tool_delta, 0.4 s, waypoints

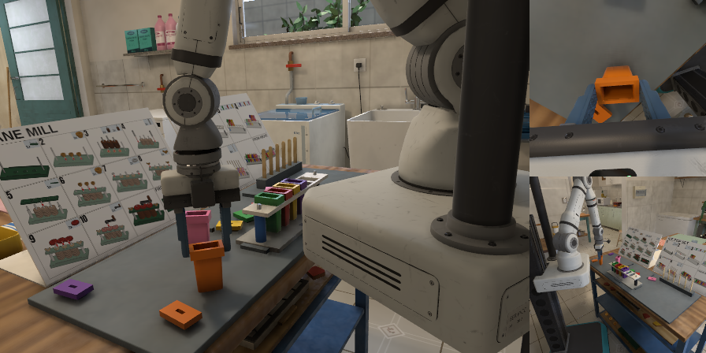R -106 263 573, -1 100 0, 97 1 24, 52. Base. Camera 1171, -1 26 96, 100 5 0

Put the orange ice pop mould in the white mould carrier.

R500500493500500501490 B500500500
